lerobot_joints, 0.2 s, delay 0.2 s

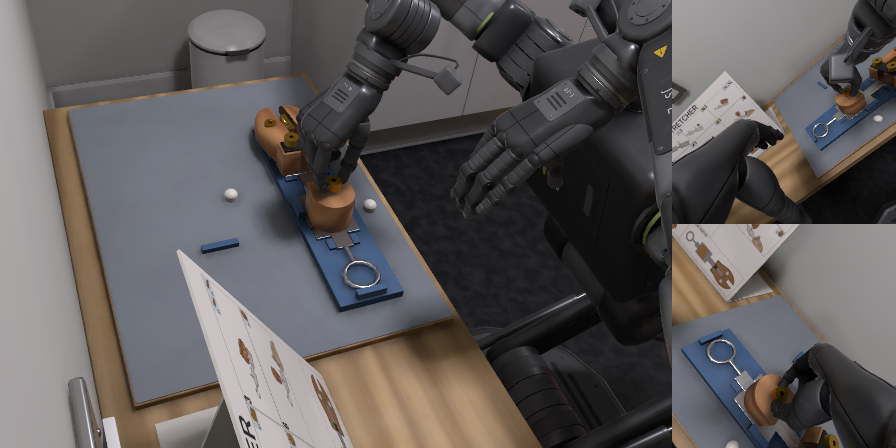R joints 135 40 -96 123 87 -71 64, 451 -63 95, -2 1 -100, 92 40 -2, 7, tips 14 32 124, 15 62 126, 7 45 63, -10 42 56, -22 42 51. L joints 138 35 -59 130 109 -114 99, 310 106 208, 0 0 -100, -100 0 0, 96, tips 15 12 123, 21 -106 124, 4 -106 125, -13 -107 122, -28 -104 102. Torso joints 142. Camera 715 605 718, -27 -66 -70, -95 30 9
{"right_j1.pos": 134.8, "right_j2.pos": 39.5, "right_j3.pos": -95.5, "right_j4.pos": 122.6, "right_j5.pos": 86.8, "right_j6.pos": -71.1, "right_j7.pos": 63.9, "right_grip.pos": 7, "right_thumb_x.pos": 14.5, "right_thumb_y.pos": 32.0, "right_thumb_z.pos": 124.4, "right_index_x.pos": 15.2, "right_index_y.pos": 62.3, "right_index_z.pos": 125.5, "right_middle_x.pos": 6.8, "right_middle_y.pos": 44.7, "right_middle_z.pos": 62.9, "right_ring_x.pos": -10.5, "right_ring_y.pos": 42.4, "right_ring_z.pos": 56.1, "right_little_x.pos": -21.8, "right_little_y.pos": 41.6, "right_little_z.pos": 51.1, "left_j1.pos": 138.0, "left_j2.pos": 34.6, "left_j3.pos": -58.9, "left_j4.pos": 129.7, "left_j5.pos": 108.7, "left_j6.pos": -113.8, "left_j7.pos": 98.6, "left_grip.pos": 100, "left_thumb_x.pos": 15.1, "left_thumb_y.pos": 12.0, "left_thumb_z.pos": 123.1, "left_index_x.pos": 21.1, "left_index_y.pos": -105.7, "left_index_z.pos": 124.2, "left_middle_x.pos": 4.0, "left_middle_y.pos": -106.2, "left_middle_z.pos": 125.3, "left_ring_x.pos": -12.5, "left_ring_y.pos": -106.9, "left_ring_z.pos": 121.5, "left_little_x.pos": -28.1, "left_little_y.pos": -104.4, "left_little_z.pos": 102.2, "t1.pos": 142.5}

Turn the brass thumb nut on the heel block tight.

{"right_j1.pos": 140.4, "right_j2.pos": 23.4, "right_j3.pos": -99.8, "right_j4.pos": 117.3, "right_j5.pos": 89.7, "right_j6.pos": -94.8, "right_j7.pos": 114.0, "right_grip.pos": 0, "right_thumb_x.pos": 16.5, "right_thumb_y.pos": 43.1, "right_thumb_z.pos": 121.4, "right_index_x.pos": 16.6, "right_index_y.pos": 51.3, "right_index_z.pos": 122.2, "right_middle_x.pos": 6.8, "right_middle_y.pos": 44.8, "right_middle_z.pos": 62.9, "right_ring_x.pos": -10.7, "right_ring_y.pos": 42.7, "right_ring_z.pos": 55.8, "right_little_x.pos": -21.4, "right_little_y.pos": 41.6, "right_little_z.pos": 51.0, "left_j1.pos": 138.0, "left_j2.pos": 34.6, "left_j3.pos": -58.9, "left_j4.pos": 129.7, "left_j5.pos": 108.7, "left_j6.pos": -113.8, "left_j7.pos": 98.6, "left_grip.pos": 100, "left_thumb_x.pos": 15.1, "left_thumb_y.pos": 12.0, "left_thumb_z.pos": 123.1, "left_index_x.pos": 21.1, "left_index_y.pos": -105.6, "left_index_z.pos": 124.2, "left_middle_x.pos": 4.0, "left_middle_y.pos": -106.2, "left_middle_z.pos": 125.3, "left_ring_x.pos": -12.5, "left_ring_y.pos": -106.9, "left_ring_z.pos": 121.5, "left_little_x.pos": -28.1, "left_little_y.pos": -104.4, "left_little_z.pos": 102.2, "t1.pos": 142.5}
